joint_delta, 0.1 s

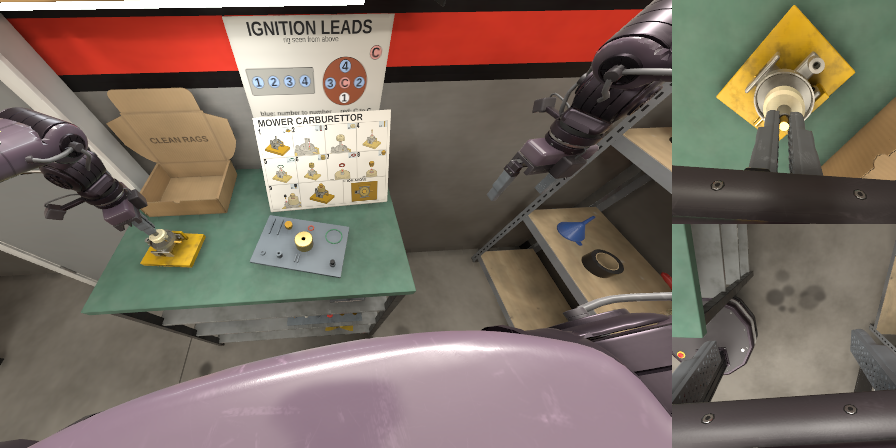R joints -2 127 -6 106 -70 33 111, 390 -473 267, 0 0 -100, 0 -100 0, 110. L joints 110 51 -127 73 -72 17 46, 548 419 130, 1 0 -100, 91 42 1, 8. Torso joints 791. Base. Camera 127 -13 631, 56 -11 -82, -18 -98 0

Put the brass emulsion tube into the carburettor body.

R501500500500500500500500 L500501500500499502500511 B500500500
